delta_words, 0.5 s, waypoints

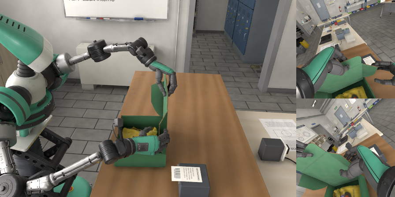R 39 570 754, 34 19 92, 94 1 -34, 45, tips 14 17 124, 21 77 125, 4 78 125, -13 78 122, -27 80 109. L 79 463 862, 8 92 -39, -99 10 4, 0, tips 15 -40 124, 21 -53 125, 4 -53 125, -12 -52 122, -28 -52 109. Base. Camera 1597, 0 49 87, 100 -1 0

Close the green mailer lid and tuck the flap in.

R left 22 away 22 cw 11 open 1t500500500i500500500m499499500r500500500l500500500 L up 1 tipaway 0t502484494i499507497m500503498r500501499l502501500 B500500500
